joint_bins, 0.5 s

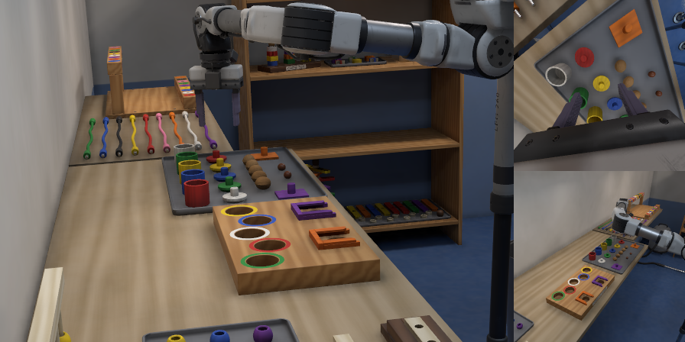R joints -13 100 91 86 80 90 35, 730 -289 114, 0 1 -100, -95 31 0, 66. Torso joints 670. Base. Camera 920 1574 481, -14 -96 -25, -99 15 -5

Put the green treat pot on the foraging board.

138 117 141 76 135 121 111 154 128 128 128 128
